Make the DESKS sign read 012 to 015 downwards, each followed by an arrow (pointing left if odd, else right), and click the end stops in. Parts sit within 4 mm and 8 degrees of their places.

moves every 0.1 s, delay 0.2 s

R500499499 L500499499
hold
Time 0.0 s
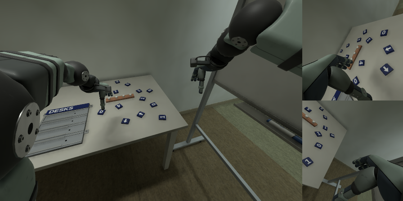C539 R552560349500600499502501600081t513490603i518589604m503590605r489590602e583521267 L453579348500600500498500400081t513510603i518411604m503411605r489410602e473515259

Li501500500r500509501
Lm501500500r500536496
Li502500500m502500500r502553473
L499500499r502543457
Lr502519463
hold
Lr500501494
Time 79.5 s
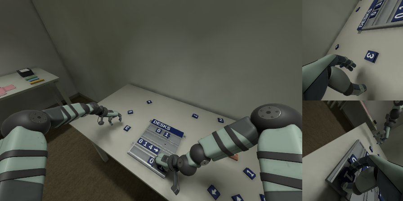C539 R517658307504600507417499556032t511516604i519560605m505561605r492536547e584557298 L441649375500600500425500434048t513491605i520430606m505430606r492466555e417564299

R499500500496500503500t499500500i500501500m500501500
R498500501497500502500t500499500
R497499502498500501500i500501500m500501500
R494499505t501500500i500501500m500501500
R491498509t501499500i500503500m500502500
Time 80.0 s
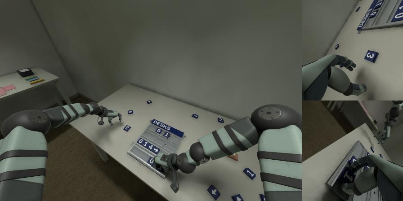C539 R516658307501600501417500556036t511514604i519561605m505562605r492536547e584557297 L441649375500600500425500434048t513491605i520430606m505430606r492466555e417564298

R487498510t501495500i500506500m500506500r500499502
R484499510i500506500r500499504
R483500510t501497500m500504500r500498505
R482499510i500502500r500499505
R485499508r500500504
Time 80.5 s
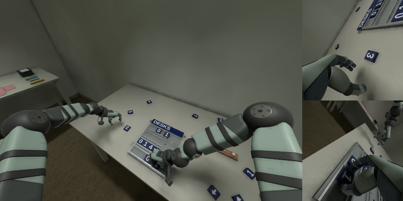C539 R509658312500600500417500556046t512510605i519568605m505568605r492535550e577557300 L441649375500600500425500434048t513491605i520430606m505430606r492466555e417564298

R490499505r500500503
R496495503
R500490500
R507485501500501501500
R516482503500503501500
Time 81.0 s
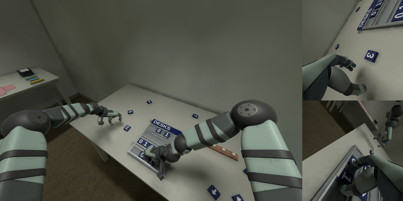C539 R504657315500600500417500556047t512509604i519569605m505569605r492534555e573555300 L441649375500600500425500434048t513491605i520430606m505430606r492466555e417564298

R531481507500506500500
R546482511500509500500e541489480
R555485511500511500500e549494475
R558490510500512500500
R559494507500512500500
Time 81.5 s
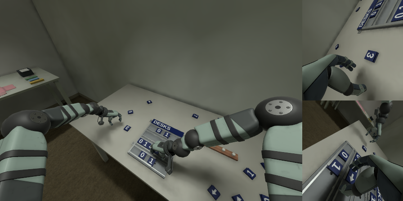C539 R519648319500600500424500565047t512509604i519569605m505569605r492534555e590549291 L441649375500600500425500434048t513491605i520430606m505430606r492466555e417565298

R558495506500512500500
R557496502500511500500
R557496500500512500500
R557498497500512500500
R558499495500512499500e532516457
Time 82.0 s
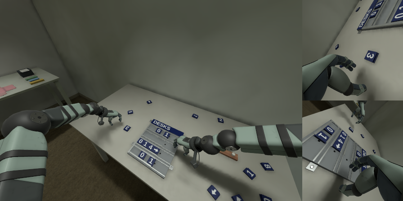C539 R550645323499600500439500580047t512509604i519569605m505569605r492534555e613551272 L441649375500600500425500434048t513491605i520430606m505430606r492466555e417565298

R557500493500512499500
R557500490500512499500
R551501488500511500500
R543502488500509500500e505500472
R541503487500509500500e488463491
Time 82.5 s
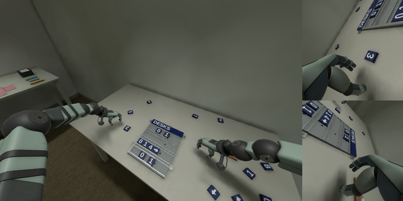C539 R580645320500600500459500591047t512509604i519569605m505569605r492534555e628562246 L441649375500600500425500434048t513491605i520430606m505430606r492466555e417565299

R548503483500511499500e478447502
R553504479500512499500e480459504
R555506476500512499500e485473504
R550507476500511500500e490485507
R537507481500508500500e494493509
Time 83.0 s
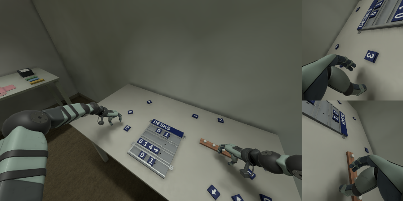C539 R605647312500600500477500597047t512509604i519569605m505569605r492534555e620543244 L441649375500600500425500434048t513491605i520430606m505430606r492466555e417565299

R522505487500505500500e496498509
R509503493e498500506
hold
hold
hold
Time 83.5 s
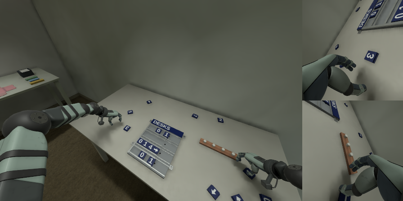C539 R619650305500600500487500599047t512509604i519569605m505569605r492534555e618541247 L441649375500600500425500434048t513491605i520430606m505430606r492466555e417565299

hold
hold
R498499499
hold
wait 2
B501500498
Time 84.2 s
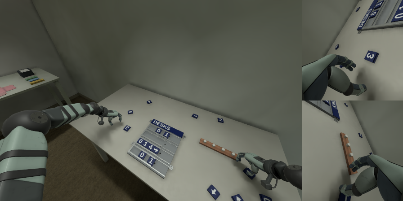C539 R619650305500600500487500599047t512509604i519569605m505569605r492534555e618541247 L441649375500600500425500434048t513491605i520430606m505430606r492466555e417565299

B503500491
B505500481
B507499471
B510499463
B513499455
B515499447
